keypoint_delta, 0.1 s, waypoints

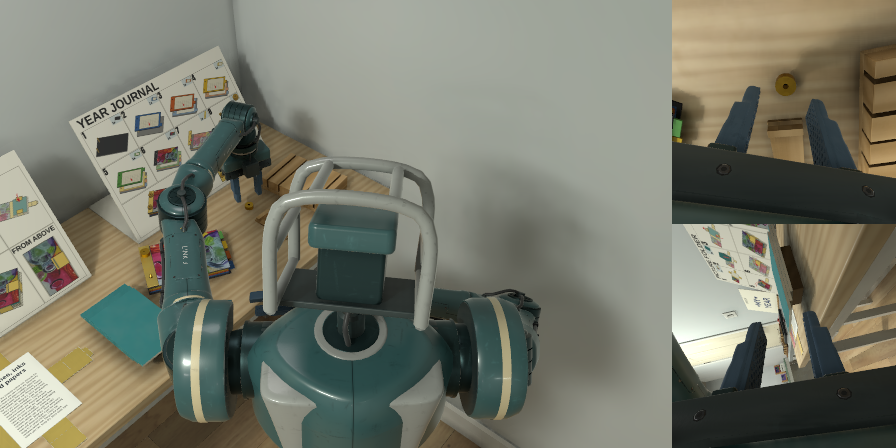R -146 1007 848, -99 17 -2, 17 98 6, 34. L -202 1022 1197, 0 100 0, 85 0 52, 42. Base. Camera 1071, 0 68 73, 100 0 0

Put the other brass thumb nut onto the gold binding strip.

R500499501500502498500502498 L499503500500500500500500500 B500500500
